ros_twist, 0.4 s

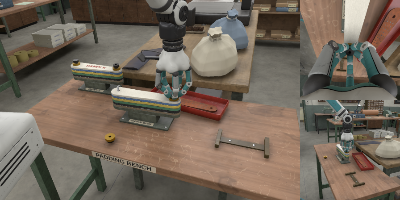R 547 -311 932, 0 0 -100, 51 -86 0, 18, tips 0 -17 146, 15 -5 146, 10 14 145, -10 14 146, -16 -5 146. Base. Camera -136 -369 1333, 83 17 -53, 16 -99 -6

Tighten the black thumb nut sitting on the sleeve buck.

twist: {linear: {x: -0.001, y: 0.002, z: 0.000}, angular: {x: 0.00, y: 0.01, z: -1.92}}
gripper: {position: 0.003}
thumb: {thumb_x: 0.000, thumb_y: 0.000, thumb_z: 0.000}
index: {index_x: 0.000, index_y: 0.000, index_z: 0.000}
middle: {middle_x: 0.003, middle_y: -0.003, middle_z: 0.000}
ring: {ring_x: 0.000, ring_y: 0.001, ring_z: -0.002}
little: {little_x: -0.001, little_y: 0.004, little_z: 0.000}
cmd_vel: {linear: {x: 0.000, y: 0.000}, angular: {z: 0.000}}
